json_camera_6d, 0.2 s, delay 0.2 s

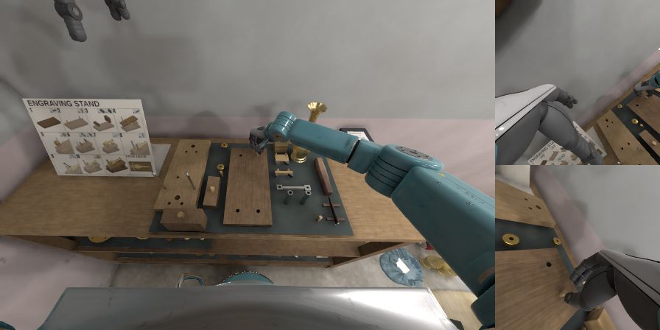R 42 -69 690, 0 57 82, -46 -73 51, 23, tips 15 28 125, 24 65 125, 7 66 126. L -217 -217 244, 0 61 79, 0 79 -61, 96, tips 15 12 123, 21 -106 124, 4 -106 125. Base. Head 0 52. Camera 580, 0 -61 -79
{"right": {"position": [0.042, -0.069, 0.690], "rotation": [-0.887, 0.375, -0.268, -0.461, -0.728, 0.508], "gripper": 0.023, "thumb": [0.015, 0.028, 0.125], "index": [0.024, 0.065, 0.125], "middle": [0.007, 0.066, 0.126]}, "left": {"position": [-0.217, -0.217, 0.244], "rotation": [1.000, 0.000, -0.001, 0.000, 0.789, -0.614], "gripper": 0.096, "thumb": [0.015, 0.012, 0.123], "index": [0.021, -0.106, 0.124], "middle": [0.004, -0.106, 0.125]}, "base": [0.000, 0.000, 0.000], "head": [-0.001, 0.909]}

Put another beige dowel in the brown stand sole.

{"right": {"position": [0.047, -0.129, 0.721], "rotation": [-0.964, 0.210, -0.163, -0.266, -0.761, 0.592], "gripper": 0.023, "thumb": [0.015, 0.027, 0.125], "index": [0.024, 0.065, 0.125], "middle": [0.007, 0.066, 0.126]}, "left": {"position": [-0.217, -0.217, 0.245], "rotation": [1.000, 0.000, -0.001, 0.000, 0.789, -0.615], "gripper": 0.096, "thumb": [0.015, 0.012, 0.123], "index": [0.021, -0.106, 0.124], "middle": [0.004, -0.106, 0.125]}, "base": [0.000, 0.000, 0.000], "head": [-0.001, 0.909]}
